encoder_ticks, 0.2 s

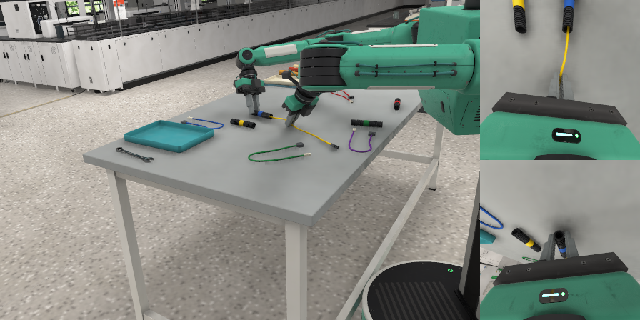R joints 77 53 -80 72 114 -87 59, 653 -363 23, -14 50 -85, -70 -66 -27, 20. L joints 93 1 -105 97 -119 53 59, 528 -218 20, 35 -44 -83, -77 -63 1, 4. Torso joints 593. Base. Camera 594 1148 466, 8 -92 -39, -100 -6 -6
2929,2655,1142,2864,3345,1062,2722,20,3107,2054,857,3156,697,2652,2725,4,593,0,0,2048

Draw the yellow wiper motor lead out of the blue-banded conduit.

2929,2655,1142,2864,3345,1062,2721,0,3116,2066,848,3186,688,2651,2748,0,593,0,0,2048
